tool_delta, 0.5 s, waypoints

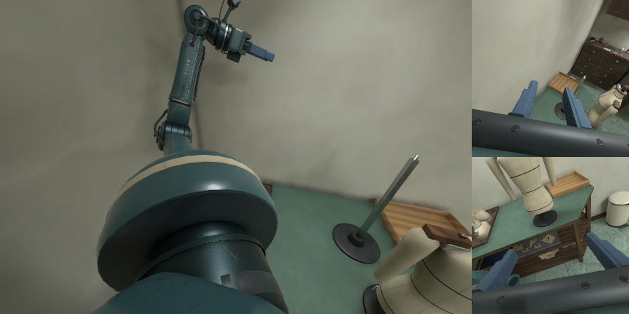R 373 406 -300, 33 42 85, 91 9 -39, 110. L 93 10 564, 93 34 13, 13 0 -99, 40. Base. Head 72 33. Camera 1394, 0 54 84, 100 0 0

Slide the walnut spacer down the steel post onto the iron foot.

R500500500500500500500 L500500500 B499494578
